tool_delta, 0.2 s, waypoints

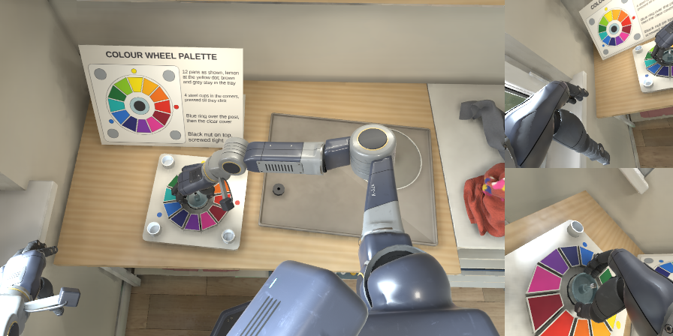R -154 1047 391, -1 100 3, -100 0 -10, 51, tips 15 13 124, 24 79 125, 7 79 125, -10 43 56, -22 42 51. L -378 795 130, 0 100 0, 33 0 -94, 96, tips 15 12 123, 21 -106 124, 4 -106 125, -13 -107 122, -28 -104 102. Base. Camera 1847, 0 91 41, 100 0 0

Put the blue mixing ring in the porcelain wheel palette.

R500500506500500500486t500515498i499493499m500493499r500500500l500500500 L500500500500500500500 B500500500
